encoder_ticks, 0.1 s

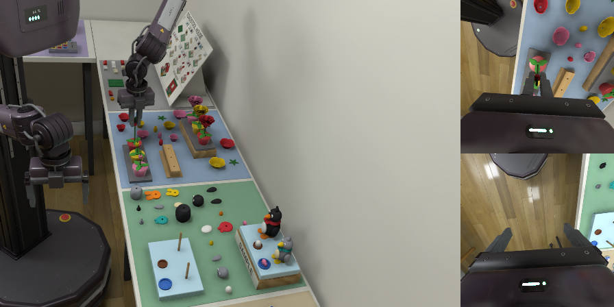R joints -10 2 -2 117 5 -107 43, 389 -224 174, 0 0 -100, 71 71 0, 110. L joints 79 61 -125 128 -55 -31 117, 259 223 128, 0 -1 -100, 54 84 0, 11. Torso joints 876. Base. Camera 1048 -773 975, -32 74 -59, 85 49 16
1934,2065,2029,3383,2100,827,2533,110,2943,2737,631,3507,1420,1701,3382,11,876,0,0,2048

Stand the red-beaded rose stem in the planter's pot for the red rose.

1934,2066,2029,3383,2100,827,2533,110,2934,2733,629,3498,1430,1698,3374,9,876,0,0,2048
